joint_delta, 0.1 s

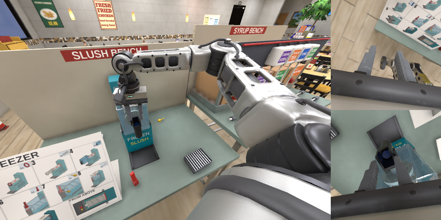R joints 105 42 -101 99 -78 87 -95, 453 -179 282, -2 1 -100, 49 87 0, 32. L joints 106 104 -76 128 -77 96 27, 302 394 366, 33 -10 -94, 0 -99 10, 38. Torso joints 448. Base. Head -39 37. Camera 106 -55 576, 62 -50 -60, -63 -78 0

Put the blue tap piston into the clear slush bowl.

R533497507494528526503501 L501500502499501502500500 T499 B500500500
